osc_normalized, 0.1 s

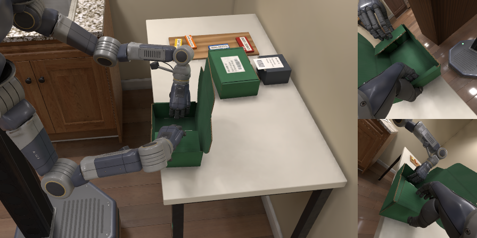R 522 -182 91, 25 26 -93, 23 92 32, 66, tips 15 7 124, 21 89 126, 4 87 125, -13 88 122, -27 89 109. L 553 44 31, -7 24 -97, 14 96 23, 4, tips 16 -37 123, 21 -56 124, 4 -56 124, -12 -55 121, -27 -57 109. Base. Camera 456 -930 973, 9 70 -71, 99 -12 0

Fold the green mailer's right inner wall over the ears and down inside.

[0.000, -0.008, -0.059, -0.073, 0.021, -0.001, -0.37, 0.000, 0.000, 0.000, 0.000, -0.006, -0.002, 0.000, 0.000, 0.000, 0.000, 0.000, 0.000, 0.000, 0.000, 0.000, 0.000, 0.002, 0.000, 0.000, 0.000, 0.000, 1.00, 0.000, 0.000, 0.000, 0.000, 0.000, 0.000, 0.000, 0.000, 0.000, 0.000, 0.000, 0.000, 0.000, 0.000, 0.000, 0.000, 0.000, 0.000]
